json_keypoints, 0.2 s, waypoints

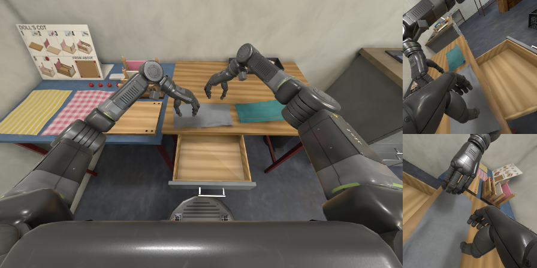R 616 -72 891, -5 3 -100, 14 99 2, 46, tips 15 16 124, 21 77 125, 4 77 125, -13 78 121, -27 80 109. L 503 66 891, -7 -2 -100, -7 100 -2, 46, tips 15 -17 124, 21 -77 125, 4 -77 125, -13 -78 121, -28 -80 109. Base. Head 0 54. Camera 90 0 1359, 54 0 -84, 0 -100 0
{"right": {"points": [622.3, -75.2, 1011.0, 611.2, -104.8, 890.5, 620.8, -39.2, 891.8], "thumb": [15.3, 15.8, 124.0], "index": [20.5, 77.0, 125.2], "middle": [4.2, 77.4, 124.8], "ring": [-12.7, 77.8, 121.3], "little": [-27.2, 80.1, 109.1]}, "left": {"points": [511.5, 68.7, 1010.3, 500.6, 98.9, 890.1, 505.0, 33.4, 891.2], "thumb": [15.2, -16.6, 124.5], "index": [21.2, -77.1, 125.1], "middle": [3.7, -77.3, 125.4], "ring": [-12.6, -77.8, 121.3], "little": [-28.1, -80.0, 109.2]}, "base": [0.0, 0.0, 0.000], "head": [0.000, 0.949]}

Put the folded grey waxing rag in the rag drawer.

{"right": {"points": [620.9, -68.8, 1009.7, 610.4, -98.4, 889.3, 619.8, -32.8, 890.6], "thumb": [15.4, 15.3, 123.9], "index": [20.6, 77.4, 125.2], "middle": [4.0, 77.5, 124.6], "ring": [-12.4, 77.5, 121.2], "little": [-27.9, 80.2, 108.8]}, "left": {"points": [511.2, 61.9, 1009.2, 499.9, 91.9, 889.0, 505.2, 26.4, 890.1], "thumb": [15.3, -16.3, 124.4], "index": [20.4, -76.5, 125.0], "middle": [3.8, -76.6, 125.2], "ring": [-12.7, -77.1, 121.2], "little": [-28.0, -80.2, 109.2]}, "base": [-0.6, 0.1, 0.000], "head": [0.016, 0.947]}
